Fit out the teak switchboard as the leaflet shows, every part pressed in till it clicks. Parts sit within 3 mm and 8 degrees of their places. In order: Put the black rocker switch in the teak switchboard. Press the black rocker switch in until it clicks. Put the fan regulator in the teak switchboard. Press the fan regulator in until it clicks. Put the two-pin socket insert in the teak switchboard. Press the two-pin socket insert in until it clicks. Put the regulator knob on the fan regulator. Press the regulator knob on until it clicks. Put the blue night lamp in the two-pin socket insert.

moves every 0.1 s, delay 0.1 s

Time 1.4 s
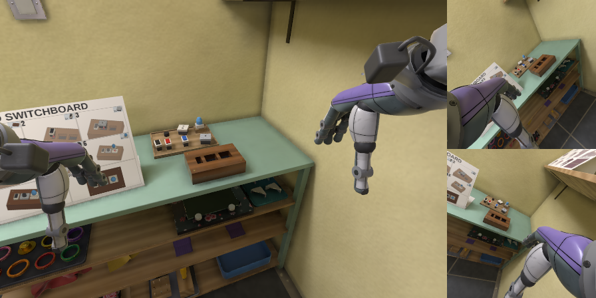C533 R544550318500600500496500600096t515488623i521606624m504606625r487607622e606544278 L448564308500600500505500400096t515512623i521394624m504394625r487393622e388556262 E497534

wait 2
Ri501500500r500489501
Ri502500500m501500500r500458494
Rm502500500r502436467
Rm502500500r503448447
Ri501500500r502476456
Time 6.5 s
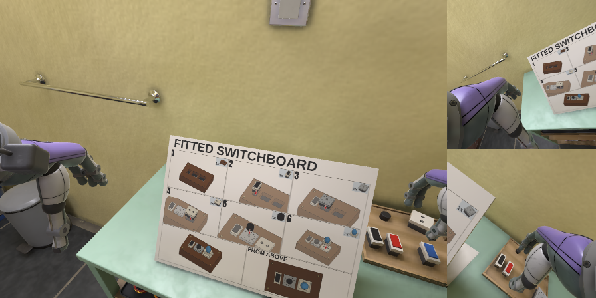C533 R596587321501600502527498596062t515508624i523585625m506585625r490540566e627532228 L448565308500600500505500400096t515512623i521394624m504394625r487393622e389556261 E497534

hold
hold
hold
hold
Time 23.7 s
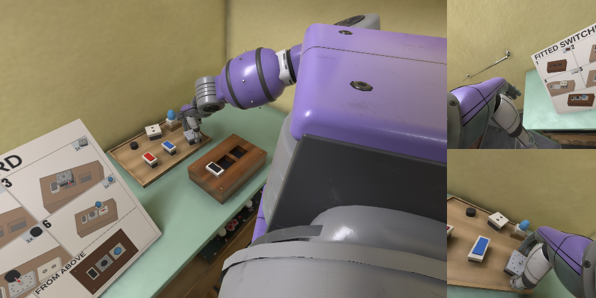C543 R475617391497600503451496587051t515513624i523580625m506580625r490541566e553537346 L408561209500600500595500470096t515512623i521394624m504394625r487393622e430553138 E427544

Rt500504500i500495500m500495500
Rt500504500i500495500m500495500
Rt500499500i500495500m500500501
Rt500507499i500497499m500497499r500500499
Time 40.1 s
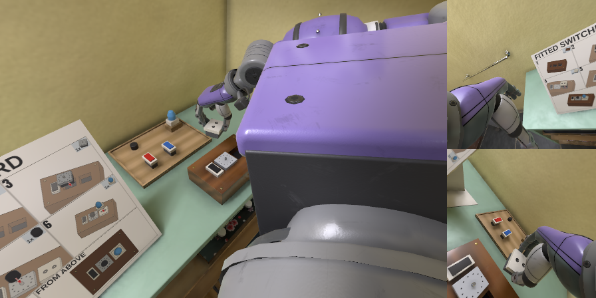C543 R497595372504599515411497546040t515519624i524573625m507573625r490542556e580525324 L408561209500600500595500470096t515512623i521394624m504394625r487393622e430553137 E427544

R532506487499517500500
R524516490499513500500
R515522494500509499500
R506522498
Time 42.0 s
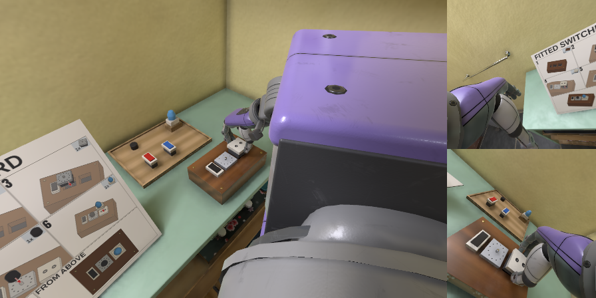C543 R511608367507599511428497569040t516519624i524573625m507573625r490543555e588533313 L408561209500600500595500470096t515512623i521394624m504394625r487393622e430553137 E427544

hold
hold
hold
hold
R500496499e500500499
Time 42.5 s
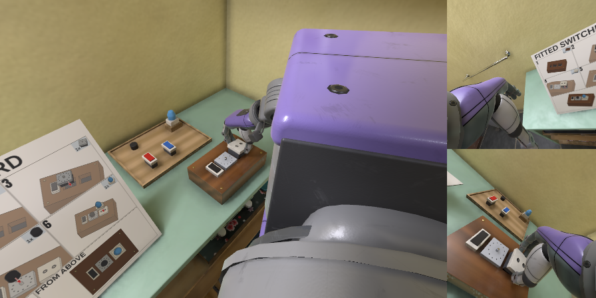C543 R511608367507599511428497569040t515519624i523573625m507573625r490543555e588533313 L408561209500600500595500470096t515512623i521394624m504394625r487393622e430553137 E427544

R500492499e501497498
R500493499e501497498
Re499499500
R500499500
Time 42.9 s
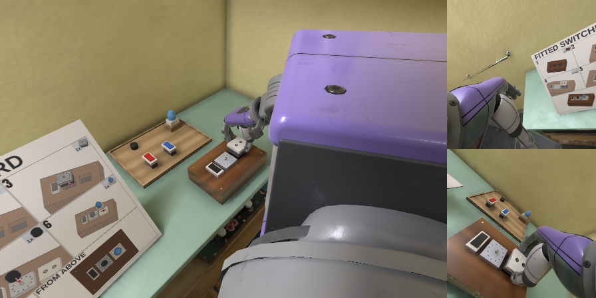C543 R511606366507599511428497569040t516519624i523573625m507573625r490543555e589533313 L408561209500600500595500470096t515512623i521394624m504394625r487393622e430553137 E427544

hold
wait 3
R501502501499498500500
R501504502
R501506502500498499500
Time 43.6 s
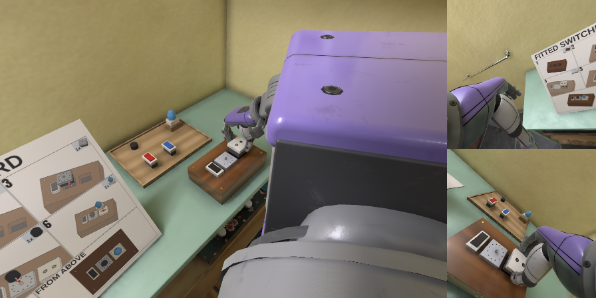C543 R512606367507599511427498568040t516519624i523573625m507573625r490543555e588532313 L408561209500600500595500470096t515512623i521394624m504394625r487393622e430553137 E427544

R500507501
R500505500
hold
Rt502538487
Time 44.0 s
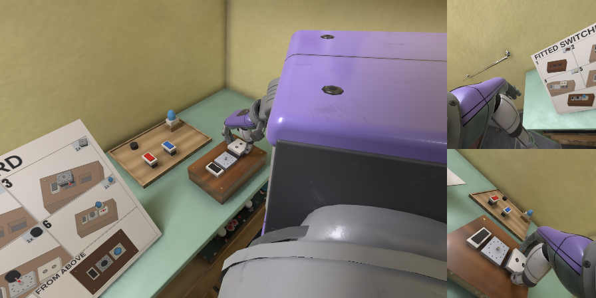C543 R512608367507599511426498567040t516519624i524573625m507573625r490543555e588532314 L408561209500600500595500470096t515512623i521394624m504394625r487393622e430553137 E427544

hold
hold
R500506500
R500510500t502530492i499485497m499486496
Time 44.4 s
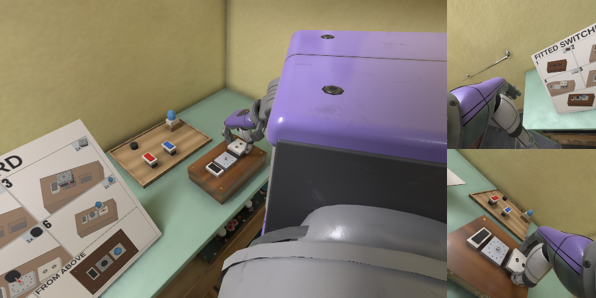C543 R512609367507599511426498567040t515519624i524573625m507573625r490543555e588532314 L408561209500600500595500470096t515512623i521394624m504394625r487393622e430553137 E427544

R500508500t500510498i500495499m500495499
R500503500t500499500i500501500m500501500
Rt500499500m500501500
Rt500499500i500502500m500502500
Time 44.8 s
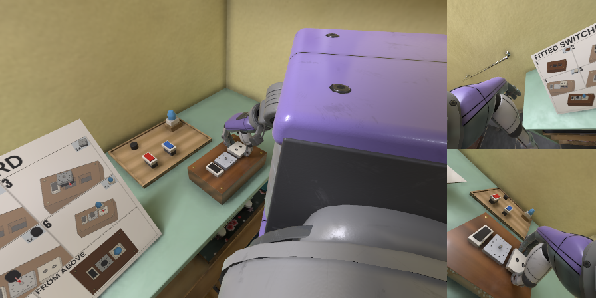C543 R511611367507599511426498567043t515516624i524575625m507575625r490543555e588534314 L408561209500600500595500470096t515512623i521394624m504394625r487393622e430553137 E427544

Rt500498500i500502500m500502500
Rt500494500i500506500m500505500r500499502
Rt500493500i500508500m500506500r500499505
Ri500508500m500504500r500499505
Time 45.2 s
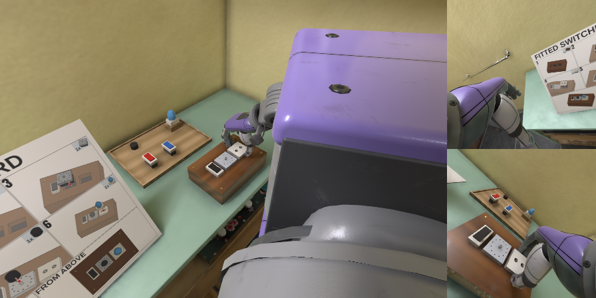C543 R511611367507599511426498567049t515514624i524578625m507579626r490543556e588534314 L408561209500600500595500470096t515512623i521394624m504394625r487393622e430553137 E427544

Ri500506500r500499505
R500500500499500501500t500498500r500499505
R500494501498500502500t500499500i500501500r500499505
R499489502497500503500t500504500i500495500m500497500r500499504
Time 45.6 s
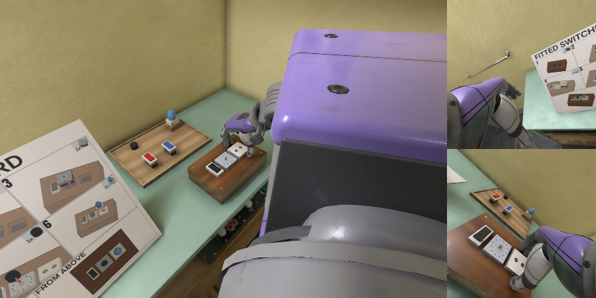C543 R512611367507599510426498567058t515510624i524585625m507581626r490541563e588534314 L408561209500600500595500470096t515512623i521394624m504394625r487393622e430553137 E427544

R495489506496500504500t500506500i500489500m500495500e497489505
R489493510495500505500m500495500e493494511
R487497512495500505500t500505500i500495500m500495500
R489499510496500504500t500504500i500498500
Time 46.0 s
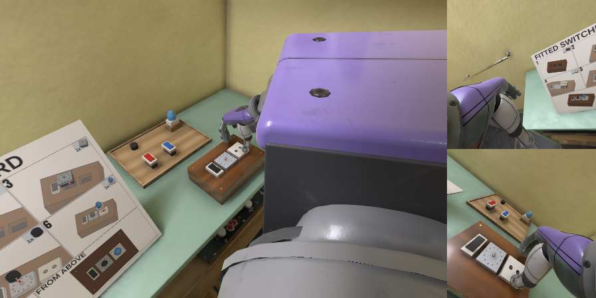C543 R508608370501600504426498567046t515515624i524575625m507577626r490540566e586530317 L408561209500600500595500470096t515512623i521394624m504394625r487393622e430553137 E427544

R494500505t500499500m500499500
Rt500506499i500496499m499496499r500500499
Rt500501500i500499500m499500500r500499500
Rt500505500i500498500m500498500r500500499
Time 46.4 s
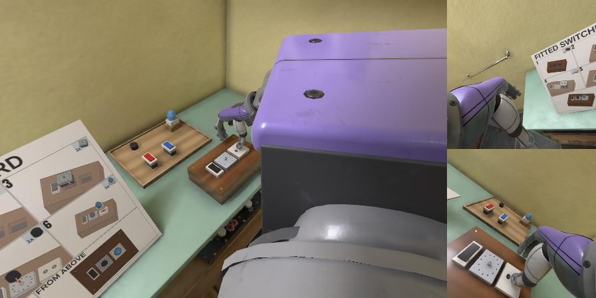C543 R506607371498600501426498567037t515520624i524572625m506572625r490540566e584529320 L408561209500600500595500470096t515512623i521394624m504394625r487393622e430553137 E427544

Rt500499500i500502500m500502500r500500501
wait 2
R501506500
R501512500
R501515500
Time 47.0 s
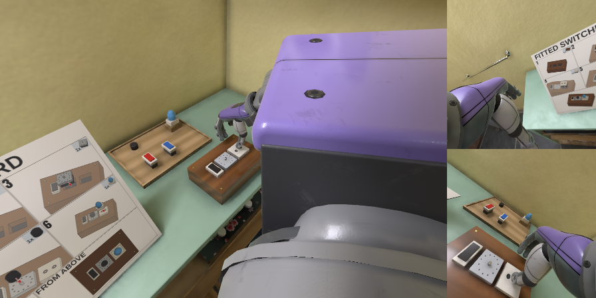C543 R506609371498600502426497567041t515519624i524574625m506574625r490540567e584530320 L408561209500600500595500470096t515512623i521394624m504394625r487393622e430553137 E427544

R501517499t500501501
hold
hold
R503508502501500501500t503501502
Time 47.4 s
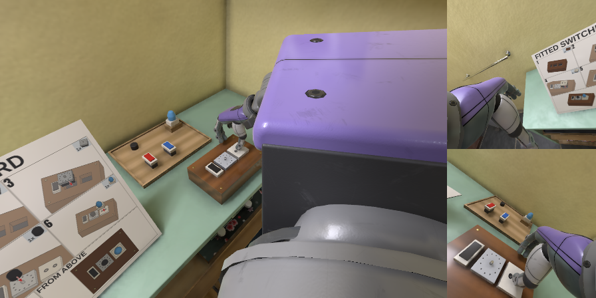C543 R505609372499600501426498567040t512519623i524574625m506574625r490540567e583530322 L408562209500600500595500470096t515512623i521394624m504394625r487393622e430553138 E427544

R503500502t504501502
R502493502t504501502e506500492
R501488500t503500501e506499492
R500489500t500499500
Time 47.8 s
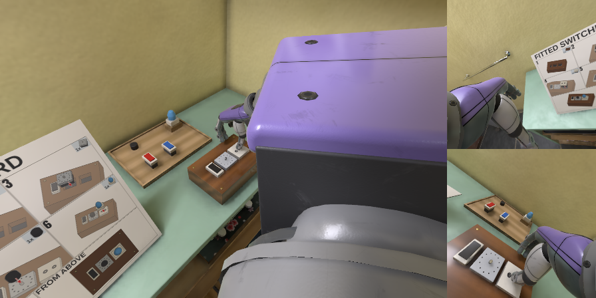C543 R506607371499600501426498567039t516520625i524574625m506574625r490540567e584528320 L408561209500600500595500470096t515512623i521394624m504394625r487393622e430553137 E427544

R500495500t499499499
hold
hold
hold
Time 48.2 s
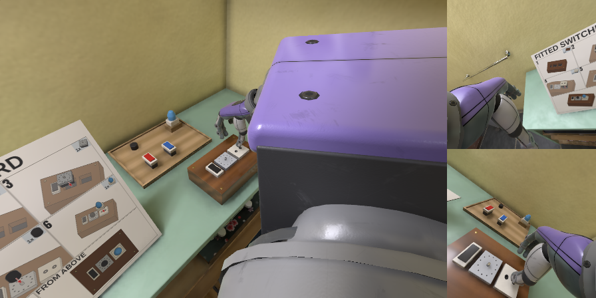C543 R506606371498600502426497567040t516519624i524574625m506574625r490540567e584528319 L408561209500600500595500470096t515512623i521394624m504394625r487393622e430553137 E427544

hold
hold
R499491500500499500500
R494482501500498500500
R480480503501493499500
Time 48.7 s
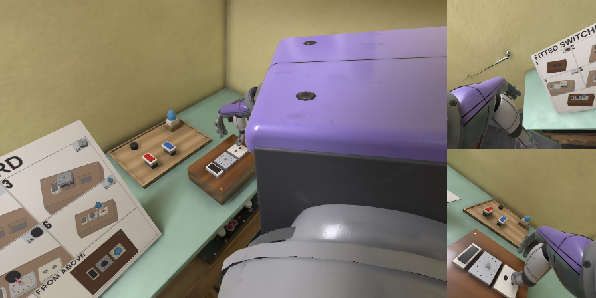C543 R506603371498600502425497566040t516519624i524574625m506574625r490540567e584527319 L408561209500600500595500470096t515512623i521394624m504394625r487393622e430553137 E427544

R464485505501487499500e480497524
R452492506502483499500e472503532
R448497507502481499500e467507535
R447499507503481499500e464509534
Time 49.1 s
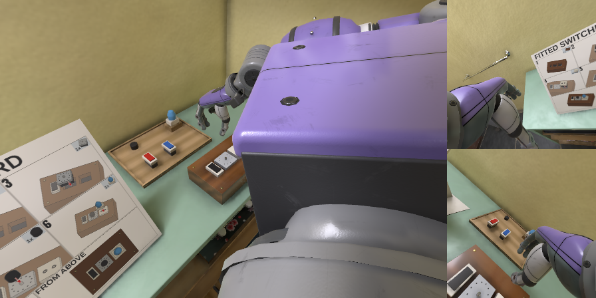C543 R491598373499600503414497551040t516519624i524574625m506574625r490540567e577525327 L408561209500600500595500470096t515512623i521394624m504394625r487393622e430553137 E427544

R448499507503481499500e463510531
R448500507503481499500e459511529
R448499507503481500500e458512526
R448501507503482500500
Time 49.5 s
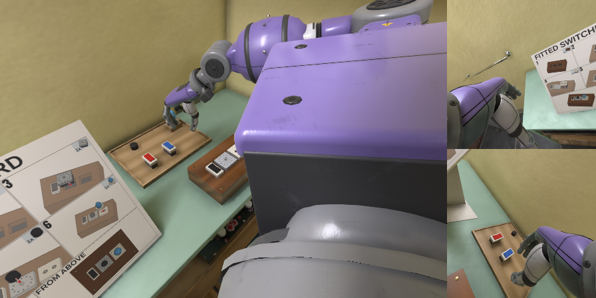C543 R469598377499600507404497526040t516519624i524574625m506574625r490540567e562529341 L408561209500600500595500470096t515512623i521394624m504394625r487393622e430553137 E427544

R448500507503482500500
R448500507503481500500
R450500507503481500500
R449503507503481501500
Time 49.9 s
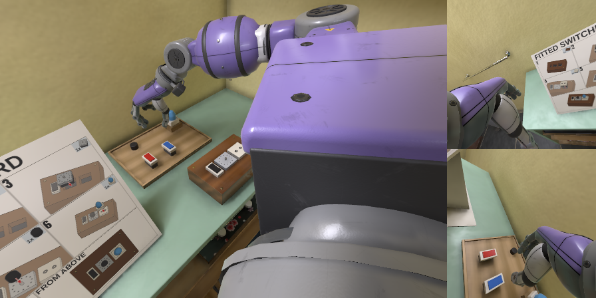C543 R445598380497599510400497496040t516519624i524574625m506574625r490540567e537534351 L408561209500600500595500470096t515512623i521394624m504394625r487393622e430553137 E427544

R452508506503483501500
R463516505503487501500
R475524503502491500500
R488529503502495500500
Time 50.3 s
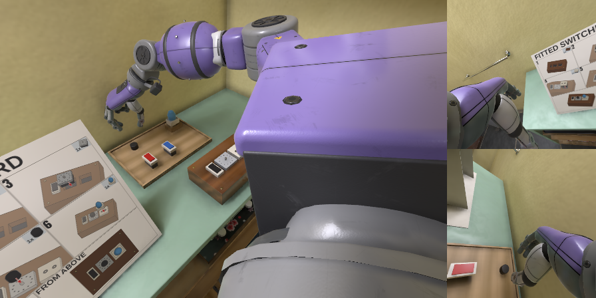C543 R431602382494599512403497478040t516519624i524574625m506574625r490540567e522538353 L408561209500600500595500470096t515512623i521394624m504394625r487393622e430553137 E427544

R495530501
R499526501
R500521500
R500511500
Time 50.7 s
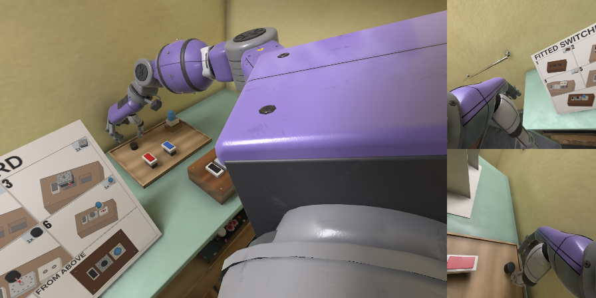C543 R428613383494599513403497475040t516519624i524574625m506574625r490540567e515543352 L408561209500600500595500470096t515512623i521394624m504394625r487393622e430553137 E427544

hold
R500500500
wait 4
R501507500
R501513500t499502500i500498500m500498500
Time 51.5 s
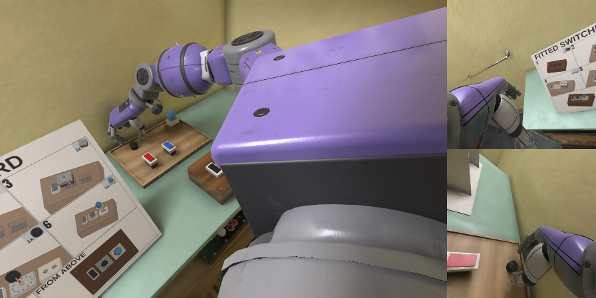C543 R428616383494599513403497475040t516519624i524574625m506574625r490540567e514544352 L408561209500600500595500470096t515512623i521394624m504394625r487393622e430553137 E427544

R500515499t500504500i500499501r500500499
R499512500t500512498i499495500m500495499r500500497
R500508500t500502500i500499500m500499500r500500499e496501500
Rt500498500r500500501
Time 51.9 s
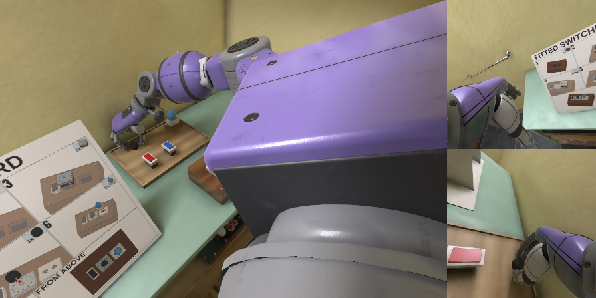C543 R428621383494599513403497475030t515526624i523571625m506571625r490540565e513546351 L408561209500600500595500470096t515512623i521394624m504394625r487393622e430553137 E427544

R500500500
Rr500500501
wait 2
Rt500505500i500496500m500496500
hold
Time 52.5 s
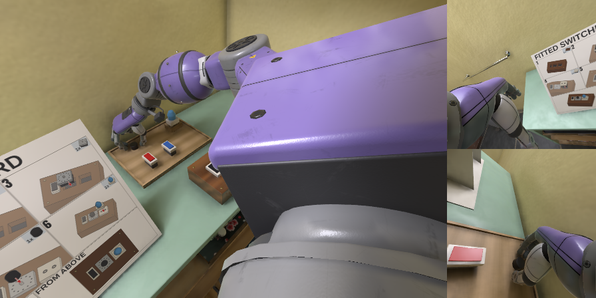C543 R428621383494599513403497475035t515521624i524572625m506572625r490540566e512546351 L408561209500600500595500470096t515512623i521394624m504394625r487393622e430553137 E427544

Ri500496500m500496500
Rt500504500i500496500m500496500
Ri500496500m500496500
Rt500503500i500496500m500496500
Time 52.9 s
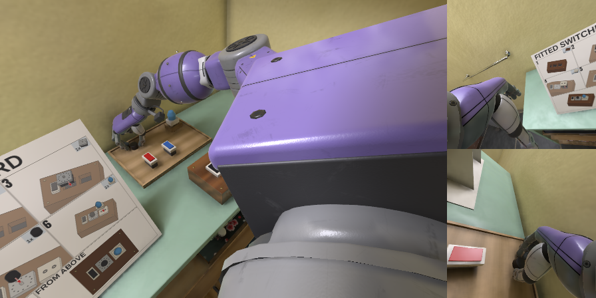C543 R428621383494599513403497475026t515527624i524568625m506567625r490540566e512546351 L408561209500600500595500470096t515512623i521394624m504394625r487393622e430553137 E427544

Rt500503500i500496500m500496500
Rt500504500i500496500m500496500
Rt500499500i499500500m500495500
Rt500501500i500499500m500499500
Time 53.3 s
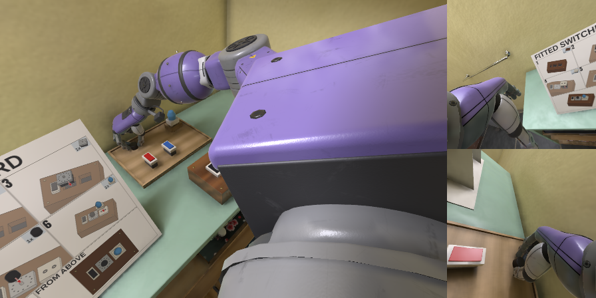C543 R428621383494599513403497475019t515529625i524563626m506562625r490540566e512546351 L408561209500600500595500470096t515512623i521394624m504394625r487393622e430553137 E427544

Rt500506498i499497499m500499499r500500499
Rt501512497i500495499m500498498r500500497
R500495500t500507498i500497499m500499499
R500485500t500507499m500497499r500500497
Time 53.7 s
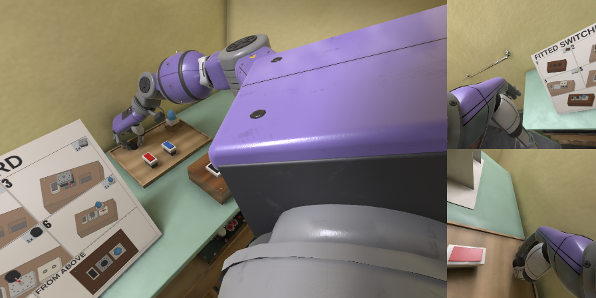C543 R428621383494599513403498475017t515530624i524563625m506562625r490540564e512546351 L408561209500600500595500470096t515512623i521394624m504394625r487393622e430553137 E427544

R501472500i499496499r500500497
R502460500499501500500i499495499m500496499
R509455497499504500500t501508498m500495499r500500497
R522458493500509500500t501509498i499494499r500501497
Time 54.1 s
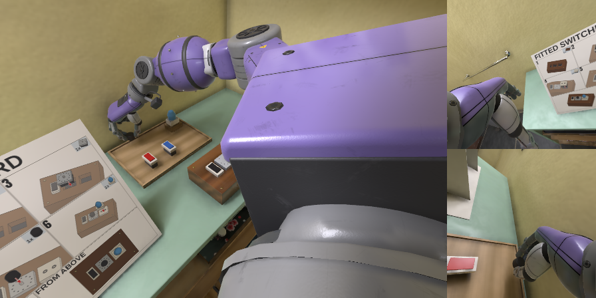C543 R429608382494599513403497476017t515530625i524563625m506562625r490540561e516541352 L408561209500600500595500470096t515512623i521394624m504394625r487393622e430553137 E427544

R535470488500513500500t502511497m500495498
R544484485500517500500t502512497i499494498m500495498r500501497
R548494483499518500500
R548498482499519500500m500495498r500501498
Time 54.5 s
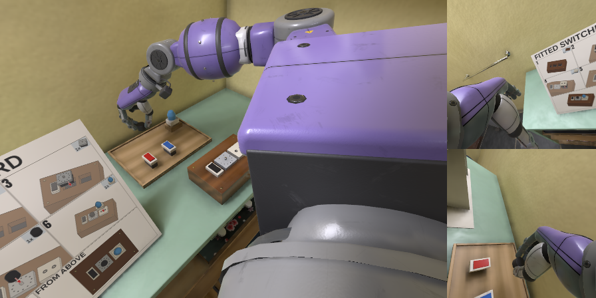C543 R444598377497599515400497496017t516530624i524562626m506561625r490541558e535535351 L408561209500600500595500470096t515512623i521394624m504394625r487393622e430553137 E427544

R547499482499519500500e548492484
R549500482499520500500e547493480
R548499483499519500500e543493478
R548499483499519499500e542494475
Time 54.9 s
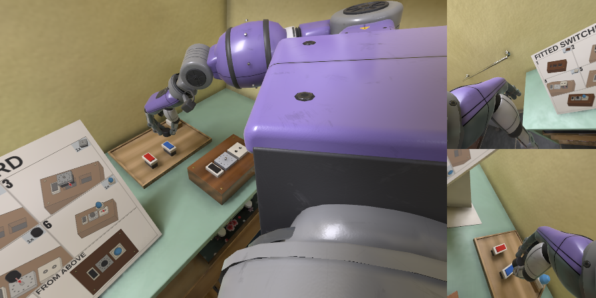C543 R464598370500599514403496523017t516530625i524562625m506561625r490542556e555532344 L408561209500600500595500470096t515512623i521394624m504394625r487393622e430553137 E427544

R548499483499519499500e541496472
R547499483500519500500
R548499484500519500500
R547500484499519499500e535498465
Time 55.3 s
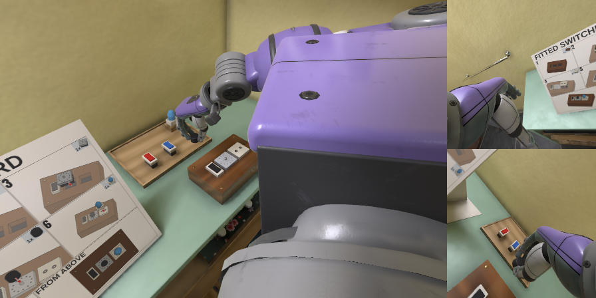C543 R484597363503599514412496548017t516530625i524562625m506561625r490542556e572529333 L408561209500600500595500470096t515512623i521394624m504394625r487393622e430553137 E427544

R544503485499517499500e530502465
R535508487499514499500
R524514491499510499500
R511517497
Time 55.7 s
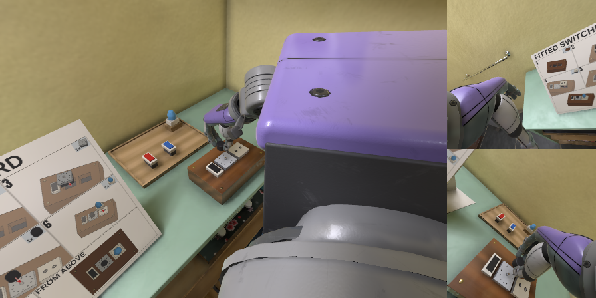C543 R500599357507599512425497567017t516530625i524562625m506561625r490542556e585529319 L408561209500600500595500470096t515512623i521394624m504394625r487393622e430553137 E427544

R503515500
R500508500
hold
hold
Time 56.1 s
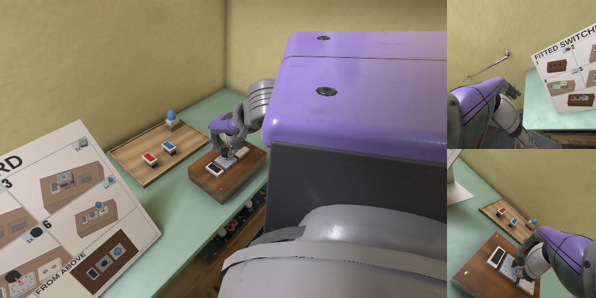C543 R502603356508599511427498568017t516530625i524562625m506561625r490542556e586531317 L408561209500600500595500470096t515512623i521394624m504394625r487393622e430553137 E427544

hold
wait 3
R500505500500500501500
R501510501
R500511501
